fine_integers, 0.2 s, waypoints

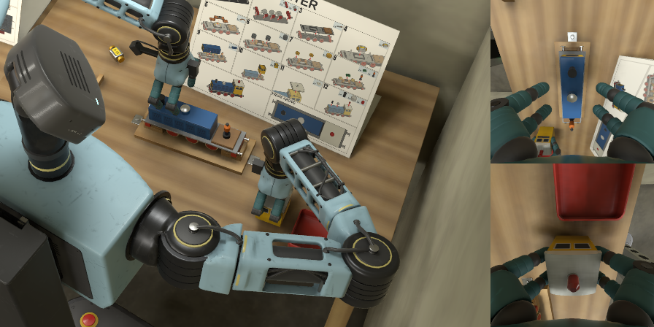R 382 -238 40, 0 0 -100, -98 -17 0, 49, tips 19 -32 119, 19 33 121, -19 33 121, -19 -32 121. L 436 36 137, 0 0 -100, 98 17 0, 61, tips 19 39 122, 19 -38 122, -19 -38 122, -19 39 122. Base. Camera -388 -540 1459, 48 24 -84, 52 -85 6
38163,-23834,4026,24055,-20171,-9,4891,1857,-3216,11900,1857,3294,12106,-1857,3262,12095,-1857,-3249,12059,43563,3594,13709,20173,24071,3,6117,1856,3908,12168,1857,-3829,12155,-1857,-3829,12154,-1857,3882,12204,0,0,0

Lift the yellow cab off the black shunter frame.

38115,-23926,4009,24169,-20089,26,3418,1857,-2667,11750,1857,2244,11806,-1857,2212,11795,-1857,-2249,11709,43587,3561,12662,20283,24038,5,6142,1857,3904,12174,1857,-3862,12158,-1857,-3861,12158,-1857,3870,12180,24,-50,-8
